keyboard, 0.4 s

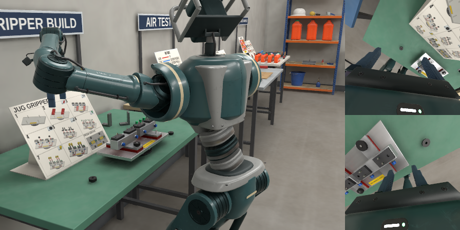R -55 435 1586, 0 100 -2, 70 1 71, 48. L -392 263 1133, 0 100 0, -2 0 100, 110. Base. Camera 578, 0 27 96, 100 0 0

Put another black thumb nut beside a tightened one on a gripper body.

R> d29 f34 w74 q16 j1
